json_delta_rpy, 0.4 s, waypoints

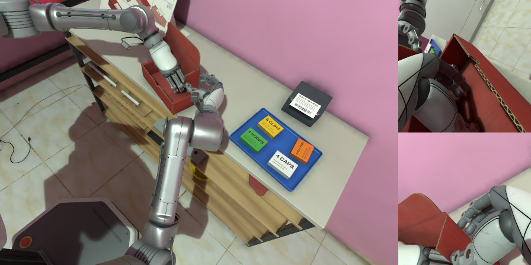R 683 -55 870, 23 92 -31, 97 -24 0, 36, tips 14 24 135, 26 76 135, 7 76 135, -11 44 71. L 690 54 780, 30 -16 -94, 32 95 -6, 52, tips 13 -17 134, 25 -87 135, 7 -86 135, -12 -87 131. Base. Camera 280 -366 1372, 45 30 -84, 66 -75 9

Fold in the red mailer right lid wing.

{"right": {"position": {"x": 5.8, "y": 4.8, "z": -0.8}, "rotation": {"roll": 0.0, "pitch": 0.1, "yaw": -0.1}, "grip": 0.26, "thumb": {"thumb_x": 0.9, "thumb_y": 7.5, "thumb_z": -0.9}, "index": {"index_x": 0.0, "index_y": -5.0, "index_z": 0.0}, "middle": {"middle_x": 0.0, "middle_y": -5.0, "middle_z": 0.0}, "ring": {"ring_x": 0.0, "ring_y": 0.0, "ring_z": 0.1}}, "left": {"position": {"x": 2.0, "y": 3.4, "z": -12.6}, "rotation": {"roll": -0.7, "pitch": 0.9, "yaw": 0.1}, "grip": 0.68, "thumb": {"thumb_x": -3.0, "thumb_y": 17.8, "thumb_z": -0.9}, "index": {"index_x": 0.7, "index_y": -1.1, "index_z": 0.2}, "middle": {"middle_x": 0.2, "middle_y": -0.3, "middle_z": -0.2}, "ring": {"ring_x": -0.7, "ring_y": -1.6, "ring_z": 0.2}}}
